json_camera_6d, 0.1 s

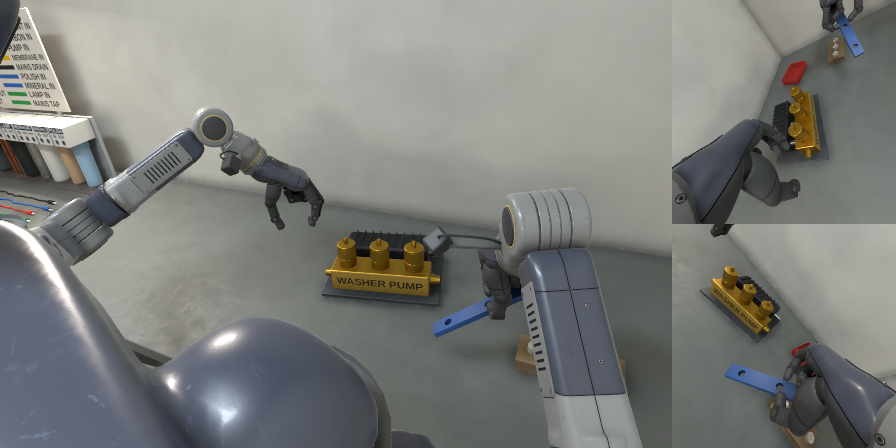R 228 116 635, 11 85 51, 12 -52 84, 10, tips 19 29 108, 18 63 108, 6 45 63, -10 42 56, -22 42 51. L -79 -7 860, 11 85 51, -98 18 -8, 46, tips 15 -16 124, 24 -77 125, 6 -77 125, -10 -40 66, -22 -39 60. Base. Camera 594, -11 -85 -51
{"right": {"position": [0.228, 0.116, 0.635], "rotation": [-0.987, 0.030, 0.161, 0.122, -0.524, 0.843], "gripper": 0.010, "thumb": [0.019, 0.029, 0.108], "index": [0.018, 0.063, 0.108], "middle": [0.006, 0.045, 0.063], "ring": [-0.010, 0.042, 0.056], "little": [-0.022, 0.042, 0.051]}, "left": {"position": [-0.079, -0.007, 0.860], "rotation": [0.159, 0.489, -0.858, -0.981, 0.175, -0.082], "gripper": 0.046, "thumb": [0.015, -0.016, 0.124], "index": [0.024, -0.077, 0.125], "middle": [0.006, -0.077, 0.125], "ring": [-0.010, -0.040, 0.066], "little": [-0.022, -0.039, 0.060]}, "base": [0.000, 0.000, 0.000]}

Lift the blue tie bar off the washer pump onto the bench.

{"right": {"position": [0.255, 0.146, 0.605], "rotation": [-0.990, 0.045, 0.130, 0.088, -0.520, 0.850], "gripper": 0.000, "thumb": [0.018, 0.040, 0.101], "index": [0.020, 0.050, 0.102], "middle": [0.006, 0.045, 0.063], "ring": [-0.010, 0.041, 0.057], "little": [-0.022, 0.042, 0.051]}, "left": {"position": [-0.056, -0.006, 0.857], "rotation": [0.000, 0.510, -0.860, -0.994, 0.094, 0.056], "gripper": 0.046, "thumb": [0.015, -0.016, 0.124], "index": [0.024, -0.077, 0.125], "middle": [0.006, -0.077, 0.125], "ring": [-0.010, -0.040, 0.066], "little": [-0.021, -0.039, 0.060]}, "base": [0.000, 0.000, -0.001]}
